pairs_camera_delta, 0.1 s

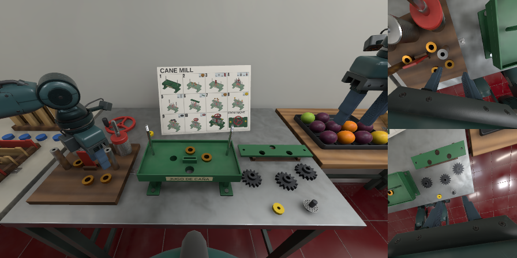R 347 -22 325, 0 79 61, 100 3 -3, 47. L -269 89 429, 0 79 61, 84 33 -44, 47. Base. Head 0 38. Camera 433, 0 -79 -61

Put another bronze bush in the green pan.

R: position x=+0 y=+0 z=+0 | L: position x=-9 y=+30 z=+21 rotation rx=+0.0 ry=+0.8 rz=+0.6 | head pan=-0.1 tilt=+0.0
